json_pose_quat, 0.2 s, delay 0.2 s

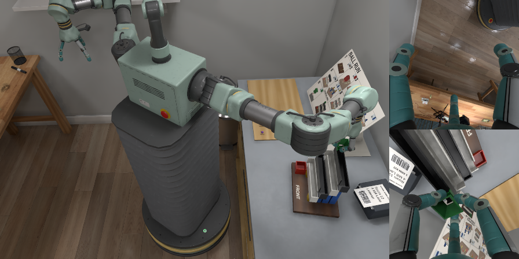R 230 -628 218, 0 1 -100, 59 81 1, 21, tips 0 -24 146, 6 4 146, -20 13 146. L 49 607 280, 0 0 -100, 0 -100 0, 142, tips 0 82 147, 71 -41 147, -71 -41 147. Base. Camera -608 -653 1170, 49 42 -77, 58 -81 -7
{"right": {"position": [0.230, -0.628, 0.218], "rotation": [0.001, -0.309, -0.951, -0.005], "gripper": 0.021, "thumb": [0.000, -0.024, 0.146], "index": [0.006, 0.004, 0.146], "middle": [-0.020, 0.013, 0.146]}, "left": {"position": [0.049, 0.607, 0.280], "rotation": [0.001, 1.000, 0.000, -0.001], "gripper": 0.142, "thumb": [0.000, 0.082, 0.147], "index": [0.071, -0.041, 0.147], "middle": [-0.071, -0.041, 0.147]}, "base": [0.000, 0.000, 0.000]}

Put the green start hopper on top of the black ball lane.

{"right": {"position": [0.229, -0.626, 0.218], "rotation": [-0.004, -0.309, -0.951, -0.002], "gripper": 0.006, "thumb": [0.000, -0.018, 0.144], "index": [0.000, 0.002, 0.143], "middle": [-0.010, 0.004, 0.141]}}
